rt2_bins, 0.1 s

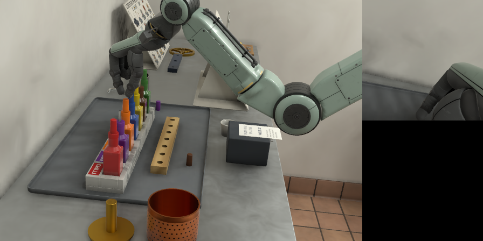R 788 -120 200, 4 -3 -100, 86 -50 5, 0, tips 20 46 149, 22 70 150, 8 52 90, -13 48 80. Base. Camera 567 943 594, 7 -91 -40, -99 -10 6

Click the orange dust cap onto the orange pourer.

0 128 128 127 128 128 128 255 128 129 128 128 127 128 128 128 128 128 128 128 128 128 128
